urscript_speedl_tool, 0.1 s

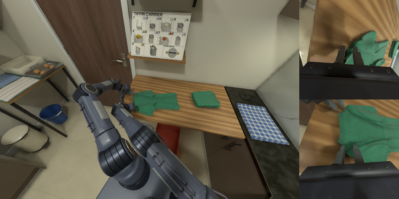R -140 666 509, 26 70 67, 94 -34 -1, 22. L -163 688 681, 64 73 24, 75 -66 0, 20. Base. Head 29 49. Camera 718, 0 75 66, 100 0 0

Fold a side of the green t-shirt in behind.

speedl(in_tool([0.027, 0.013, -0.031, 0.20, 0.00, 0.18]), a=5) # right
rq_move(204) # right
speedl(in_tool([0.007, -0.023, -0.034, 0.08, 0.00, 0.02]), a=5) # left
rq_move(209) # left
set_base([0.000, 0.000, 0.00])
set_head([0.00, 0.00])
